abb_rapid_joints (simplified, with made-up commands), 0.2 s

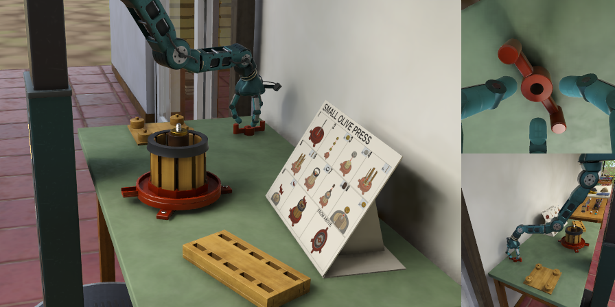R joints -21 25 64 12 -50 161, 544 195 52, 0 -1 -100, -82 -58 0, 47, tips 0 -32 152, 28 16 152, -27 16 152. Torso joints 764. Base. Camera -221 -1804 723, 31 88 -35, 95 -32 3
MoveAbsJ [-20.9,24.6,64.2,11.8,-50.5,161.1], v10, fine, tool0;
g_MoveTo 47.2;
Set_thumb [0.0,-32.0,152.4];
Set_index [27.8,16.0,152.2];
Set_middle [-27.5,15.9,152.1];
Set_torso [764.5];
Set_base [0.0,0.0,0.0];

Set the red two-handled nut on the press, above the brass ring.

MoveAbsJ [-20.9,25.2,59.2,12.6,-46.0,159.8], v100, fine, tool0;
g_MoveTo 47.8;
Set_thumb [0.0,-32.2,152.4];
Set_index [28.5,16.3,152.4];
Set_middle [-27.6,16.3,152.2];
Set_base [-0.1,0.0,0.0];
